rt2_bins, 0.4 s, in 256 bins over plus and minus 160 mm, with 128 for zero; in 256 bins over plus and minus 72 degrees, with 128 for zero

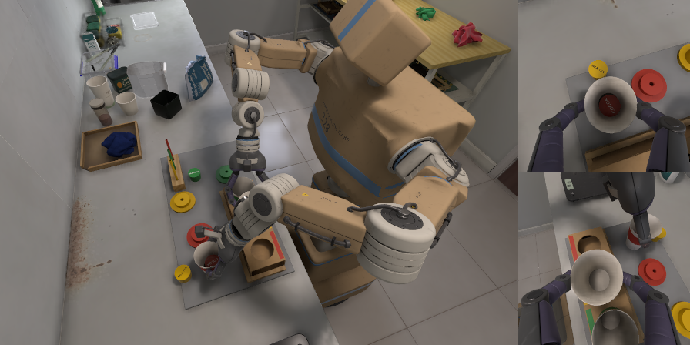R 421 109 980, 20 54 -82, 94 -35 0, 60, tips 0 -48 146, 0 29 146. L 552 204 930, 48 -14 -87, -27 -96 0, 60, tips 0 48 146, 0 -28 147. Base. Camera 531 510 1614, -21 -60 -77, -94 33 0

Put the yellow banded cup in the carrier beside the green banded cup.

0 129 128 114 129 129 128 164 128 128 128 128 128 128 128 128 128 128 128 128 165 128 128 128 128 128 128 128 128 128
